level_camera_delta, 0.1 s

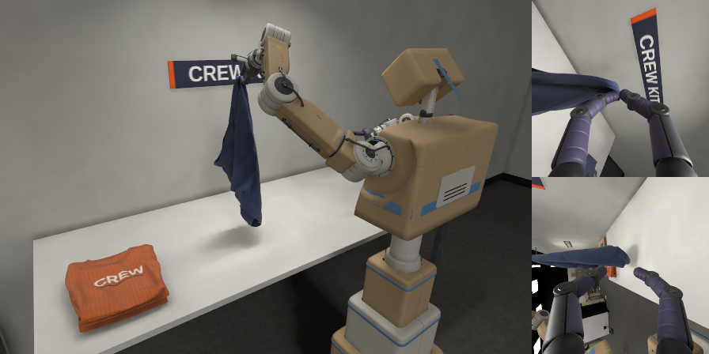R 403 468 1567, -92 39 -11, 37 92 13, 39, tips 0 -28 146, 0 27 147. L -89 115 1323, -40 40 82, 2 -89 45, 0, tips 0 6 146, 0 -9 145. Base. Camera 1633, 0 37 93, 100 -1 0

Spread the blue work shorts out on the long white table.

R500501500494503499501i500500500 L507501500497512511500t500472482i500537476 B500500500
